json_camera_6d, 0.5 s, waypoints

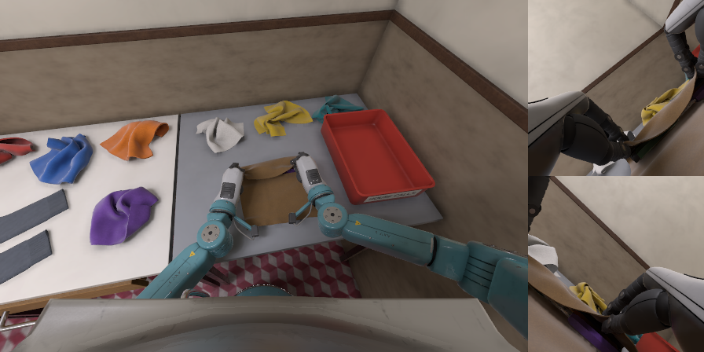R 99 -38 640, -17 -25 95, -15 -95 -27, 0, tips 15 41 126, 23 52 126, 4 48 126. L -71 -6 620, 8 -26 96, -7 96 27, 0, tips 15 -39 125, 21 -52 126, 5 -49 126. Base. Head 0 57. Camera 555, 0 -54 -84
{"right": {"position": [0.099, -0.038, 0.640], "rotation": [-0.974, 0.191, -0.122, -0.152, -0.950, -0.272], "gripper": 0.000, "thumb": [0.015, 0.041, 0.126], "index": [0.023, 0.052, 0.126], "middle": [0.004, 0.048, 0.126]}, "left": {"position": [-0.071, -0.006, 0.620], "rotation": [0.994, 0.092, -0.057, -0.073, 0.961, 0.267], "gripper": 0.000, "thumb": [0.015, -0.039, 0.125], "index": [0.021, -0.052, 0.126], "middle": [0.005, -0.049, 0.126]}, "base": [0.000, 0.000, 0.000], "head": [0.000, 1.000]}

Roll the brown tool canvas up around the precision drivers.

{"right": {"position": [0.100, -0.040, 0.636], "rotation": [-0.974, 0.190, -0.123, -0.151, -0.951, -0.271], "gripper": 0.000, "thumb": [0.015, 0.037, 0.123], "index": [0.021, 0.056, 0.125], "middle": [0.004, 0.057, 0.125]}, "left": {"position": [-0.071, -0.007, 0.616], "rotation": [0.994, 0.092, -0.058, -0.073, 0.961, 0.266], "gripper": 0.007, "thumb": [0.015, -0.034, 0.124], "index": [0.021, -0.060, 0.125], "middle": [0.004, -0.061, 0.125]}, "base": [0.000, 0.000, 0.000], "head": [0.000, 0.999]}
